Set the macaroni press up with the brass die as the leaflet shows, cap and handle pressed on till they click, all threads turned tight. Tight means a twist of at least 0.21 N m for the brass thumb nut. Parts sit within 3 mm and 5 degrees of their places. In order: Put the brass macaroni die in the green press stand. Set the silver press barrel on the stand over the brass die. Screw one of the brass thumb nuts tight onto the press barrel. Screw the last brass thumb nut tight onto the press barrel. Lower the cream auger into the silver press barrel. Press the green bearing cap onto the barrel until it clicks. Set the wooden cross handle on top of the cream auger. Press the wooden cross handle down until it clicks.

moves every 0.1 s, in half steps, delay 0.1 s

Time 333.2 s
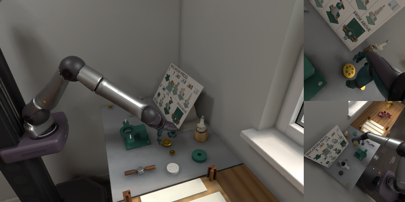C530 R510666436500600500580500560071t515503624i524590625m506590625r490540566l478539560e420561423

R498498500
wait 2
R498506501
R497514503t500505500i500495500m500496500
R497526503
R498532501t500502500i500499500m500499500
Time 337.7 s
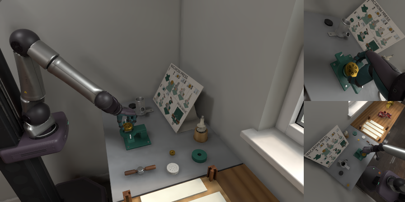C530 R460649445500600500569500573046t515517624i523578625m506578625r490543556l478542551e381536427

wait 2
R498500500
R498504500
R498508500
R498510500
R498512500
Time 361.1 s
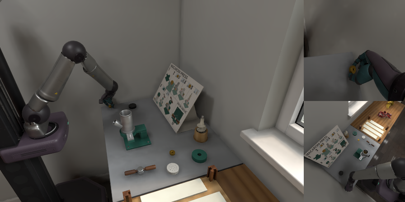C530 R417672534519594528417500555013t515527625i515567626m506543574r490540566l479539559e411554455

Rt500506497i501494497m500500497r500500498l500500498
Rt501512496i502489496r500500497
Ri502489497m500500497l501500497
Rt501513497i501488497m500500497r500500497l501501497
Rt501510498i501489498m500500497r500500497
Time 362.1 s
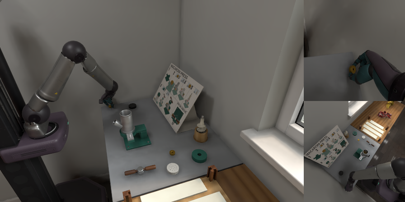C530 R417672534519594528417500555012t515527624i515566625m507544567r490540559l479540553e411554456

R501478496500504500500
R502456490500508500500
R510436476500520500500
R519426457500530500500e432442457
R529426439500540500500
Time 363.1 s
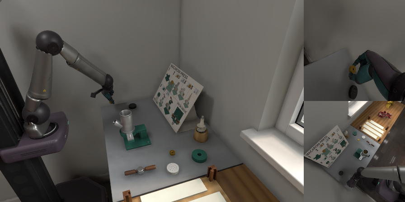C530 R425654519527594520440500580013t515528624i515566625m507544565r490541558l478541553e392540443

R548464405500550500500t501508498i501492498m500500498l500501499
R548466405500550500500t501509498i501491498r500501499
R548470405500552500500t501510497i502489497l500500499
R549472403500550500500t500506499i501494499
R549474403500550500500t500504499i500495499m500500501l501500500
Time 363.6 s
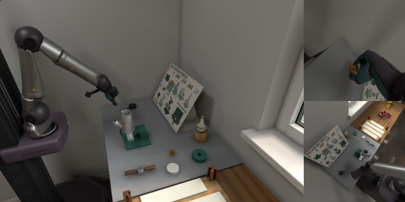C530 R435647501532594510470500596012t515528624i515566625m507544563r490543556l478542551e378534437

R551476403500550498500i500495499l501500501
R551480403499550498500m500500502r500500501
R551482401498550500500t500505499l500499501
R551484403500550500500t500506499i501494499
R548488407500548500500
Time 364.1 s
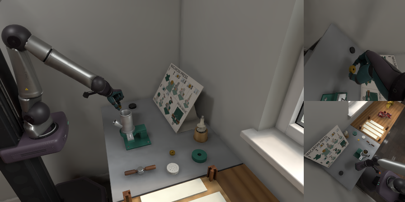C530 R446643479534594497508500600013t515528624i515566625m507544565r490543557l478541552e368532435

R544492414500544500500
R539498423498536500500
R531506442498526500500
R523516458
R512516476500508500500
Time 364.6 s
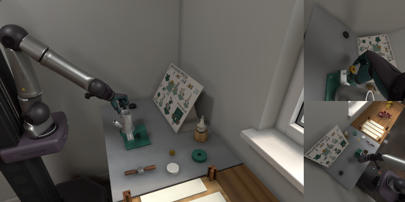C530 R454642465532594489532500595013t515528624i515566625m507544565r490543557l478541552e368532435

hold
hold
hold
hold
hold
hold
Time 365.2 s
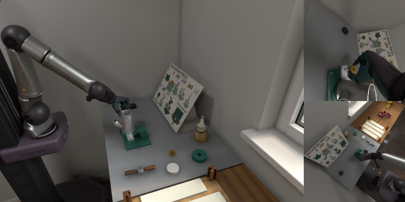C530 R456644462532594488535500594013t515528624i515566625m507544565r490543557l478541552e370533434

R498500500
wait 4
R496502499500500498500
R496506499
R496510499
R496512499
R498514500
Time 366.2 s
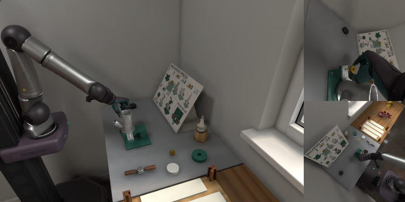C530 R455645462532594488535500594013t515528624i515566625m507544565r490543557l478541552e371533434

R498514500
R498514500
R498514500
R498514500
R499514498
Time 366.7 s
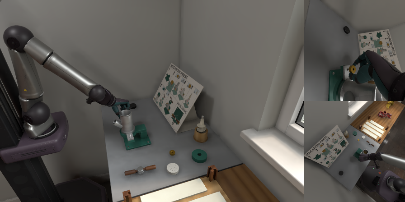C530 R455648462532594488535500594013t515528624i515566625m507544565r490543557l478541552e374533433

R499514498
R499510498
hold
hold
hold
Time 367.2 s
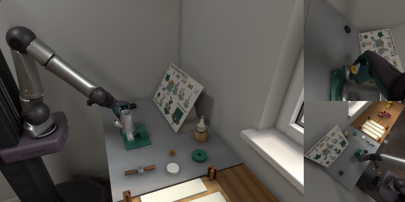C530 R455650462532594488535500594012t515528624i515566625m507544565r490543557l478541552e375534432

R499502498t501505499i500495499
Rt500502500i500498500
Rt500499500i500501500
Rt500497500i500503500
Rt500495500i500504500
hold
Rm500499502r500500502l500500502
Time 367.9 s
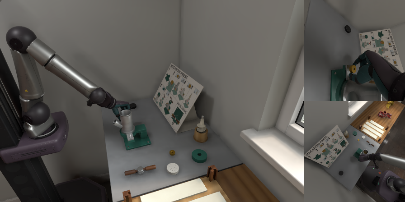C530 R455651462532594488535500594018t515524624i515570626m507544565r490543557l478541552e376534432

Rm500499505r500498504
Rm500500506r500500504l501498505
R502496500504500509500m500500506r500498506l501499504
R502496500509500521500m500500502l500500503
R504496499513500532500m500500502l500500502
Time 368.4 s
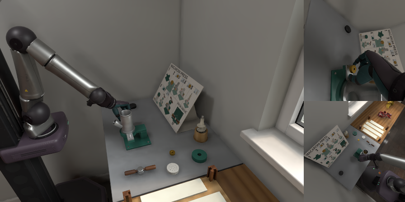C530 R455650462531595489535500594020t515523624i515572626m507544572r490541563l479539557e377534432

R503498497513500538500m500500502r500500502l500500502
R503500495515500541500
R503500495513500540500
R503500495511500531500
hold
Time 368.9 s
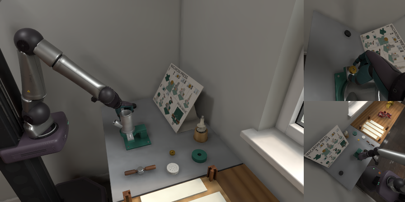C530 R455651462508600497535499594019t515523624i515572626m507543574r490540566l478540559e383536431

hold
hold
hold
Rt500504500i500495500
Rt500505500i500493500
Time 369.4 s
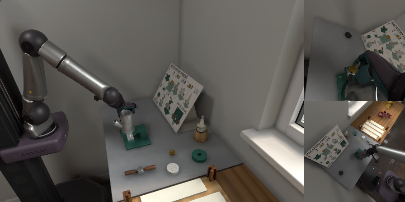C530 R455651462500600500535500594019t515523624i515572626m507543574r490540566l478540559e386537431

Rt500505500
Rt500504500i500493500
Rt500502500i500495499
Rt501507498i502491497m500500499r500500498l500500499
Rt501512497i502487496m500500497r500500497l500500497
Rt501513496i502486495l501500497
R496498499i502485496m500500497r500500497
Rm500500497r500500497l501501498
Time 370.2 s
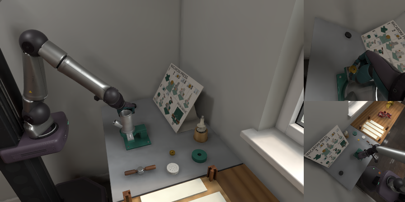C530 R456651462500600500535500594011t515528624i515566625m507544571r491540563l479540557e386537431

Rm500500497l500500498
Rm500500497r499500497l500500498
Rm500500497l500500498
Rm500500497r500500497l500501498
hold
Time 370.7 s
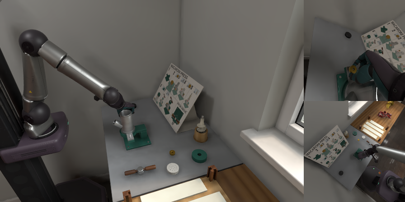C530 R455651462500600500535500594012t514528624i515566626m507544567r490540560l479540554e386537431

Rt502512497m500500497r500501498l500501498
hold
hold
Rm499501499r500501499
hold
hold
Rr499501499
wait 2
Rt501509498i502491498m500500501r500499501l500500501
Rt500497500i500503500m500500502r501499502
Rt499495500i501505500m500500503r501499503l500499502
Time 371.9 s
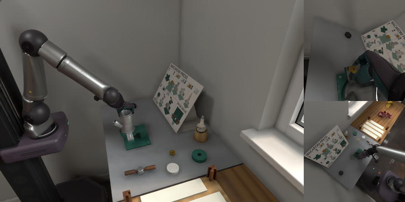C530 R455651462500600500535500594012t515528624i515566626m506545563r490542557l478541552e386537431

Rt494496500i506503500l501499502
Rt488501500i512499500m500500502r500500502l501499502
Rt484506500i514494500m500500502r500500502l501500502
Rt488509500i511492500
Rt497510500i504491499m500500502
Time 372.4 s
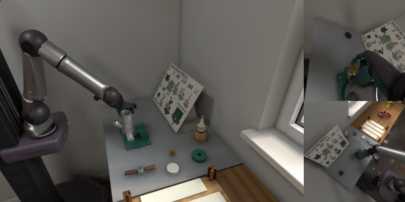C530 R455651462500600500535500594013t500527624i529566626m506545567r491541560l479540555e386537431

Rt506512499i496488497r500500501l500500501
Rt511514498i492486496
Rt512508499i494490497
Rm500500501
Rt512508499i494491497r500500501
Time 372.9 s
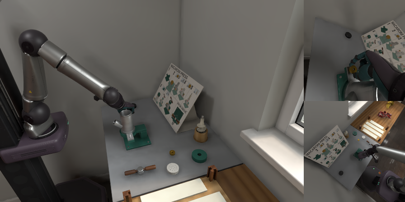C530 R455651462500600500535500594002t501535624i528559626m506545568r491541562l479540556e386537431

Rt511509498i493491496
Rt512509497i493490496l500500501
Rt512510496i493489495
Rt512512496
Rt511513496i495488496
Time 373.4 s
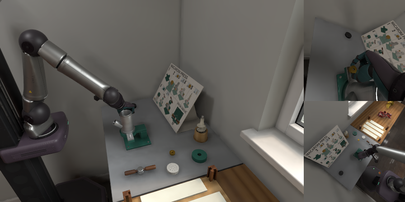C530 R455651462500600500535500594009t509530624i521564626m506545569r491541562l478540556e386537431

Rt509514496
Rt503499500i497502500
Rt501495500i499504500
Rt500494500i499505500
Rt497496500i503503500
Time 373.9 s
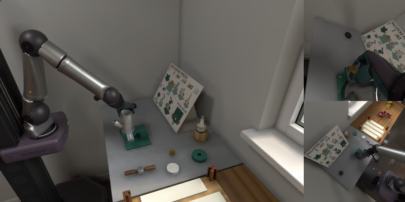C530 R455651462500600500535500594015t514526624i515568626m506545569r491541563l478540557e386537431

Rt490500500i509500500
Rt485505500i514495500
Rt486508500i514493500
Rt493509499i507492499
Rt502511499i499490498
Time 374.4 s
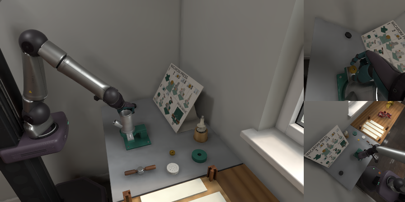C530 R455651462500600500535500594011t499529625i531564626m506545569r491541563l478540557e386537431

Rt509514499i493486497
Rt511513498i493487496
Rt511507499i494491497
Rt512507499
Rt512507498i494491496
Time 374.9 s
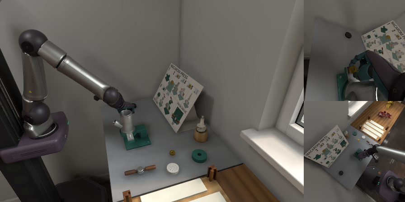C530 R455651462500600500535500594002t502535624i528559626m506545569r491541563l478540557e386537431

Rt512508498i494491496
Rt512509497i493490496
Rt513511497i494490496
Rt512512496i495489496
Rt511513496i496488496
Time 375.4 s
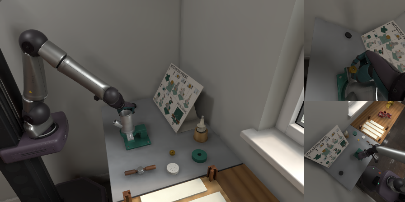C530 R455651462500600500535500594009t508530624i521563626m506545569r491541563l478540557e386537431

hold
Rt502497500i497503500
Rt500494499i499506500
Rt498495500i501505500
Rt493498500i507502500
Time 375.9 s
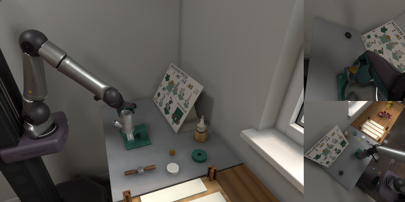C530 R455651462500600500535500594016t514525624i515568626m506545569r491541563l478540557e386537431

Rt487503500i513497500
Rt485507500i515493500
Rt489509500i510492500
Rt498510500i502491499
Rt507513499i495488497
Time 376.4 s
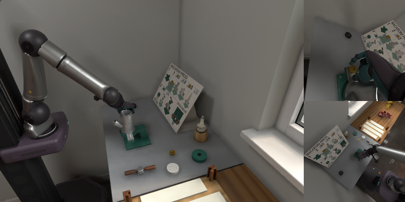C530 R455651462500600500535500594010t498529625i531564626m506545569r491541563l478540557e386537431

Rt511514498i492486496
Rt512508499i494490497
hold
Rt512507498i494491496
Rt512508498
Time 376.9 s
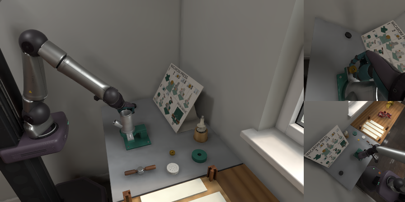C530 R455651462500600500535500594002t501535624i528559626m506545569r491541563l478540557e386537431

Rt513509497i493491496
Rt513510497i493490496
Rt513511496i494489496
Rt512513496i495488496
Rt510514496
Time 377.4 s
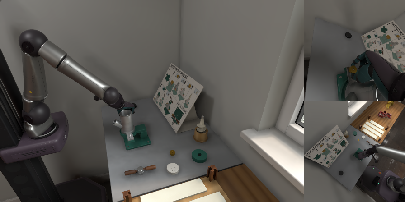C530 R455651462500600500535500594010t509529624i519564626m506545569r491541563l478540557e386537431

Rt504499500i497502500
Rt502496500i499504500
Rt500495500i500505500
Rt496497500i505503500
Rt489501500i510499500
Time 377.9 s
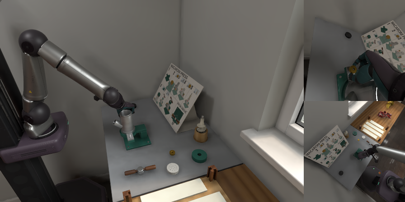C530 R455650462500600500535500594018t514524624i515569626m506545569r491541563l478540557e386537431

Rt485506500i514494500
Rt486508499i513492499
Rt495509499i506491499
Rt504512499i498489498
Rt511514499i493486497
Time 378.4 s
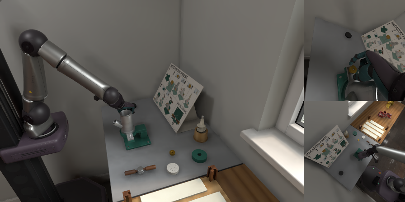C530 R455651462500600500535500594005t498532624i531561625m506545569r491541563l478540557e386537431

Rt512509500i493489497
hold
Rt512508499i494491496
Rt512509498i493491496
Rt513509497
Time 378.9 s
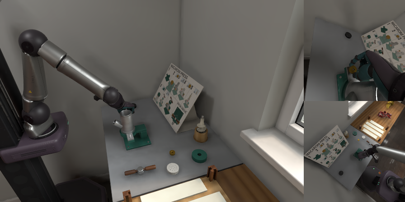C530 R455650462500600500535500594004t502533625i528560626m506545569r491541563l478540557e386537431

Rt513510496i492489495
Rt512511496i493489496
Rt511513496
Rt509514496i497487496
Rt502499500i497501500
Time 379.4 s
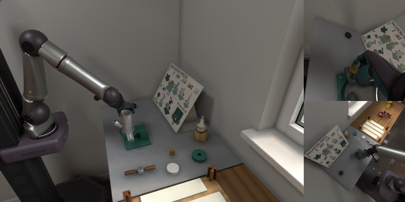C530 R455651462500600500535500594011t513529624i517565626m506545569r491541563l478540557e386537431

Rt501496500i498503500
Rt500495500i500505500
Rt498496500i503504500
Rt491499500i508501500
Rt486504500i513496500
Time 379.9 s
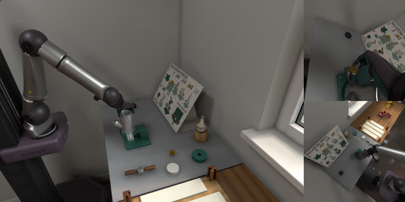C530 R455651462500600500535500594018t514524625i516569626m506545569r491541563l478540557e386537431

Rt485508500i514492500
Rt491509499i508492499
Rt501511499i501490498
Rt509513499i494487497
Rt511513498i493487496
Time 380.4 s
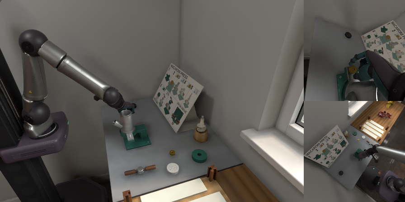C530 R455651462500600500535500594002t499535624i530559625m506545569r491541563l478540557e386537431

Rt511507499i494491497
Rt511507499
Rt512507499i494491497
Rt512508498i493491496
Rt513509497i493491496
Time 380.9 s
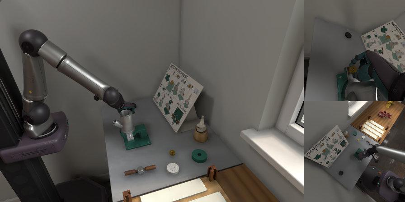C530 R455651462500600500535500594003t503534624i527559626m506545569r491541563l478540557e386537431

Rt513510496i494490495
Rt512512496i495489496
Ri496488496
Rt509514496i497487496
Rt503497500i497503500
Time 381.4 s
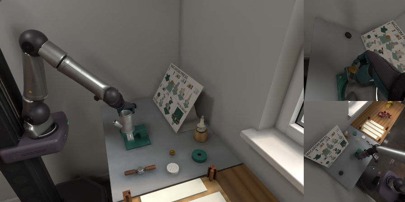C530 R455651462500600500535500594010t512529624i518564626m506545569r491541563l478540557e386537431

Rt501494500i498505500
Ri500505500
Rt494497500i506503500
Rt488502500i512498500
Rt484507500i515494500
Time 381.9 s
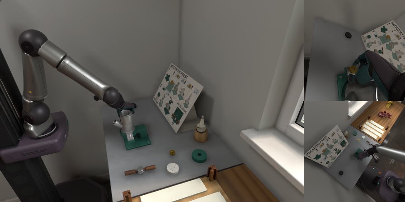C530 R455651462500600500535500594018t513524624i516570626m506545569r491541563l478540557e386537431

Rt488509500i511492500
Rt497510499i504491499
Rt506512499i496488498
Rt511514498i493486496
Rt512508499i494490497
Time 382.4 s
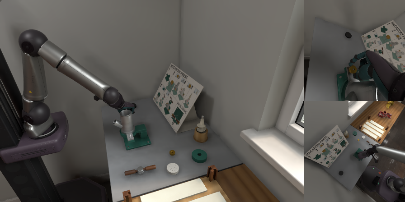C530 R455651462500600500535500594002t500535624i530559625m506545569r491541563l478540557e386537431

Rt511507499i494491497
Rt511507499i493491497
Rt512508498i493491496
Rt513509497i494491495
Rt513510496i494490495
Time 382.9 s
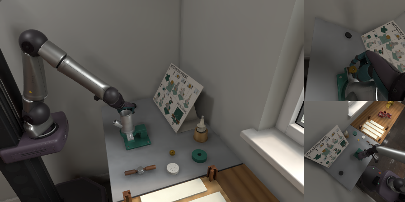C530 R455650462500600500535500594006t504532624i525561626m506545569r491541563l478540557e386537431

Rt513511496i494489496
Ri495488496
Rt510514496i497487496
Rt504499500i497501500
Rt502496500i498504500
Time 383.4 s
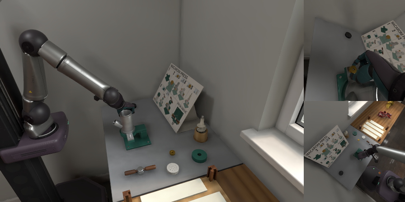C530 R455651462500600500535500594011t513528624i516565626m506545569r491541563l478540557e386537431

Rt501495500i499505500
Rt497497500i503503500
Rt490500500i509500500
Rt485505500i514495500
Rt486508500i514493500
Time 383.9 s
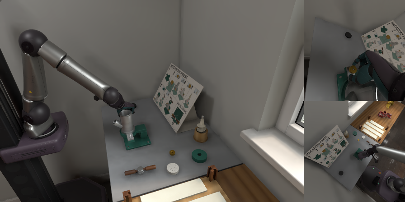C530 R455651462500600500535500594017t508524624i521569626m506545569r491541563l478540557e386537431

Rt493509500i507492500
Rt503511499i499490498
Rt509514498i493486496
Rt511513498i493487496
Rt511508499i494490497
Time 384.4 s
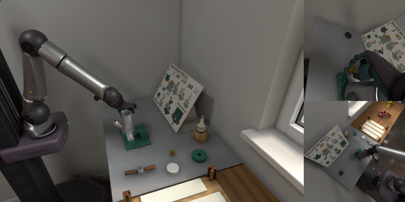C530 R455651462500600500535500594002t500535624i530559625m506545569r491541563l478540557e386537431

Rt511507499i494491497
Rt512507498i493491496
Rt513508498
Rt513510497i493490496
Rt513511497i494489496
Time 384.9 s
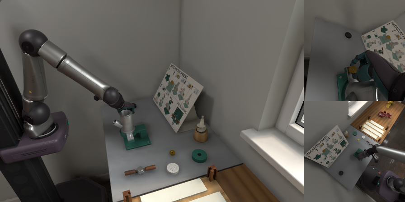C530 R455651462500600500535500594006t504532624i525562626m506545569r491541563l478540557e386537431

Rt512512496i494488496
Rt511514496
hold
Rt503498500i498503500
Rt502495499i499505499
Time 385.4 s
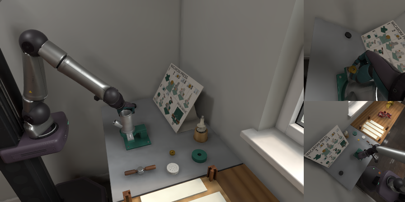C530 R456651462500600500535500594012t513528625i516565626m506545569r491541563l478540557e386537431

Rt499495499i501505499
Rt493498500i507502500
Rt487503500i513497500
Rt485507500i515493500
Rt490509500i510491500
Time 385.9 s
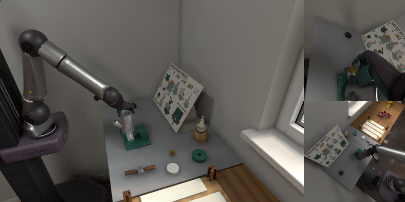C530 R455651462500600500535500594016t505525624i525568626m506545569r491541563l478540557e386537431

Rt499510500i502491499
Rt507513499i495488497
Rt511514498i492486496
Rt512508499i494490497
Ri494491497
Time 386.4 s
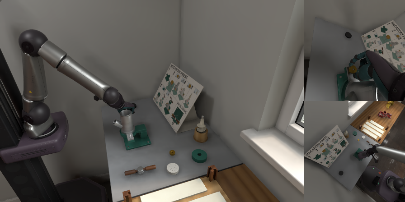C530 R455651462500600500535500594002t500535624i529559625m506545569r491541563l478540557e386537431

Rt512508499i494491497
Rt512509498i493490496
Rt512510497i493490496
Rt512511496i493489495
Rt511512496i494488496
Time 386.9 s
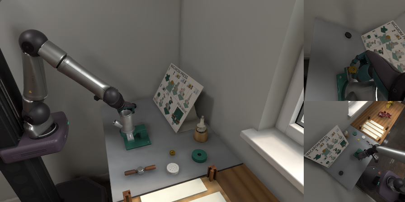C530 R455650462500600500535500594008t507530625i523563626m506545569r491541563l478540557e386537431

Rt510513496
Rt509514495i498487496
Rt502498500i497502500
Rt500495500i498505500
Rt499495500i500505500
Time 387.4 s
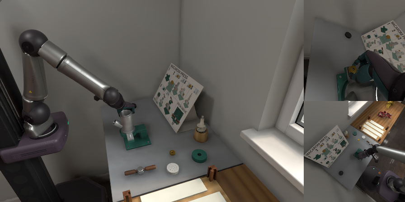C530 R455651462500600500535500594011t515528624i516565626m506545569r491541563l478540557e386537431

Rt495497500i504503500
Rt489501500i510499500
Rt485505500i514494500
Rt486508500i513492500
Rt495509499i506491499
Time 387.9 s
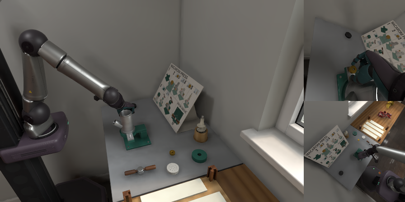C530 R455651462500600500535500594016t504526625i525568626m506545569r491541563l478540557e386537431

Rt505512499i498489498
Rt511514498i493486496
Rt512508500i493490497
hold
Rt511507499
